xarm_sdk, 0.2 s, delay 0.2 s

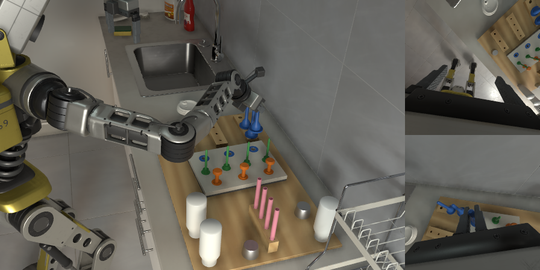R 595 -463 200, 69 -14 -71, -20 -98 0, 10. L 401 -50 396, 0 0 -100, 0 -100 0, 110. Base. Camera -454 -1072 949, 63 51 -58, 64 -77 2
right.set_servo_cartesian([594.7, -462.9, 200.3, -179.9, -45.1, -11.7])
right.set_gripper_position(81)
left.set_servo_cartesian([400.6, -49.8, 396.2, 180.0, 0.0, 0.0])
left.set_gripper_position(850)
base.move(0.0, 0.0, 0.0)

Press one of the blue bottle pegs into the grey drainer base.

right.set_servo_cartesian([594.7, -463.0, 135.9, -179.9, -45.2, -11.7])
right.set_gripper_position(0)
left.set_servo_cartesian([400.7, -49.6, 396.2, 180.0, 0.0, 0.0])
